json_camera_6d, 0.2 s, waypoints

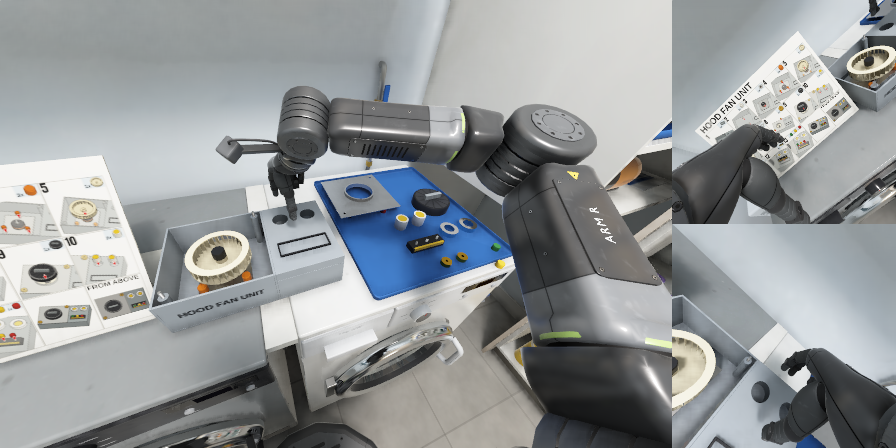R -112 -50 498, -4 74 67, -46 -61 64, 80, tips 15 -1 125, 24 94 126, 6 94 125, -10 40 66, -22 40 59. L -498 143 164, -5 74 67, 25 66 -71, 96, tips 15 12 123, 21 -106 124, 4 -106 125, -13 -107 122, -28 -104 102. Base. Head -20 35. Camera 444, 5 -74 -67
{"right": {"position": [-0.112, -0.050, 0.498], "rotation": [-0.885, 0.282, -0.370, -0.463, -0.609, 0.644], "gripper": 0.080, "thumb": [0.015, -0.001, 0.125], "index": [0.024, 0.094, 0.126], "middle": [0.006, 0.094, 0.125], "ring": [-0.010, 0.040, 0.066], "little": [-0.022, 0.040, 0.059]}, "left": {"position": [-0.498, 0.143, 0.164], "rotation": [0.966, -0.137, 0.217, 0.253, 0.660, -0.708], "gripper": 0.096, "thumb": [0.015, 0.012, 0.123], "index": [0.021, -0.106, 0.124], "middle": [0.004, -0.106, 0.125], "ring": [-0.013, -0.107, 0.122], "little": [-0.028, -0.104, 0.102]}, "base": [0.000, 0.000, 0.000], "head": [-0.350, 0.610]}

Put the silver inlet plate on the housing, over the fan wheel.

{"right": {"position": [-0.073, -0.070, 0.540], "rotation": [-0.860, 0.312, -0.405, -0.508, -0.602, 0.616], "gripper": 0.096, "thumb": [0.015, -0.013, 0.124], "index": [0.024, 0.105, 0.124], "middle": [0.006, 0.105, 0.125], "ring": [-0.010, 0.040, 0.065], "little": [-0.021, 0.040, 0.059]}, "left": {"position": [-0.498, 0.143, 0.164], "rotation": [0.966, -0.136, 0.218, 0.253, 0.660, -0.708], "gripper": 0.096, "thumb": [0.015, 0.012, 0.123], "index": [0.021, -0.106, 0.124], "middle": [0.004, -0.106, 0.125], "ring": [-0.013, -0.107, 0.122], "little": [-0.028, -0.104, 0.102]}, "base": [0.000, 0.000, 0.000], "head": [-0.350, 0.610]}
